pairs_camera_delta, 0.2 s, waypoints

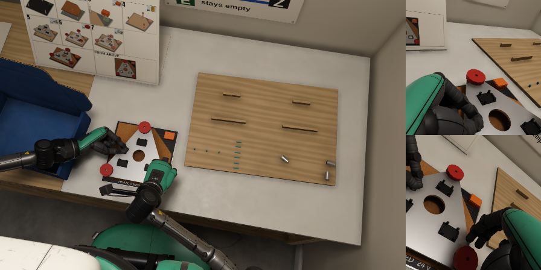R -128 127 1102, 1 31 95, 26 -92 29, 42, tips 15 18 124, 24 75 125, 6 75 126, -10 41 65, -22 39 59. L -239 46 1145, 74 45 49, -36 89 -28, 0, tips 17 -46 123, 17 -53 126, 6 -45 63, -10 -43 56, -22 -42 51. Base. Camera 1146, 0 -31 -95

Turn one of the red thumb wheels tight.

R: position x=+0 y=-2 z=-2 rotation rx=-0.3 ry=-9.0 rz=-27.3 grip=-1 thumb thumb_x=+0 thumb_y=+0 thumb_z=+0 index index_x=+0 index_y=+0 index_z=+0 middle middle_x=+0 middle_y=+1 middle_z=+0 ring ring_x=+0 ring_y=+0 ring_z=+1 little little_x=+0 little_y=+0 little_z=+1 | L: position x=+0 y=+3 z=+10 rotation rx=-0.3 ry=-0.9 rz=+0.1 thumb thumb_x=+5 thumb_y=-37 thumb_z=-24 index index_x=+9 index_y=+43 index_z=-29 middle middle_x=+0 middle_y=+0 middle_z=+0 ring ring_x=+0 ring_y=+0 ring_z=+0 little little_x=+0 little_y=+0 little_z=+0 | base forward=+0 left=+0 turn_left=+0.0
